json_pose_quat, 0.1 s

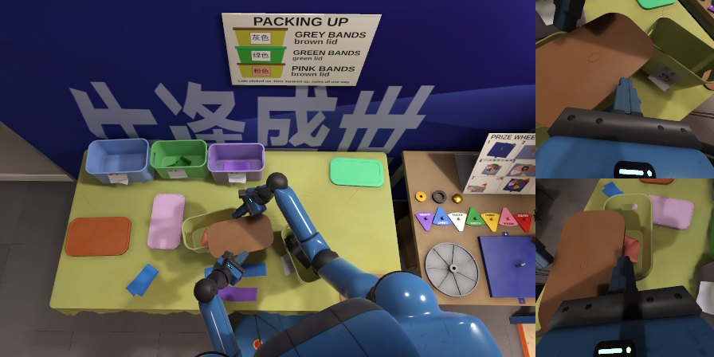R 550 33 942, -5 74 -68, 100 7 1, 0. L 396 61 939, 38 -66 -65, -87 -50 1, 0. Base. Camera 149 68 2247, 35 -14 -93, -37 -93 0
{"right": {"position": [0.550, 0.033, 0.942], "rotation": [0.292, -0.621, -0.673, -0.278], "gripper": 0.000}, "left": {"position": [0.396, 0.061, 0.939], "rotation": [0.212, 0.788, -0.453, 0.360], "gripper": 0.000}, "base": [0.000, 0.000, 0.000]}

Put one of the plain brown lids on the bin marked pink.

{"right": {"position": [0.546, 0.034, 0.941], "rotation": [0.297, -0.619, -0.674, -0.273]}, "left": {"position": [0.399, 0.062, 0.941], "rotation": [0.209, 0.787, -0.451, 0.366]}, "base": [0.000, 0.000, 0.011]}
